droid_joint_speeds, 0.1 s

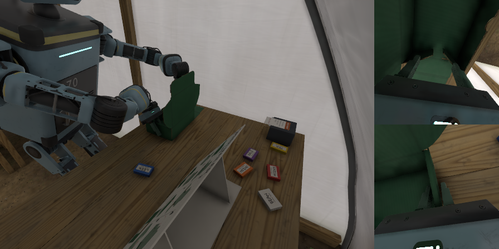R joints 86 -7 -104 90 38 -101 123, 414 64 30, 53 -24 -81, -36 -93 4, 22. L joints 79 49 -69 102 71 -92 -61, 475 272 81, 0 0 -100, -94 34 0, 79. Torso joints 462. Base. Camera 654 -601 544, -13 82 -56, 99 17 1

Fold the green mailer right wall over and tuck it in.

[0.08, 0.00, -0.17, 0.00, 0.08, 0.12, 0.13, 0.80, 0.03, 0.01, 0.02, 0.02, 0.01, -0.02, 0.00, 0.28, -0.009, 0.000, 0.000, 0.00]
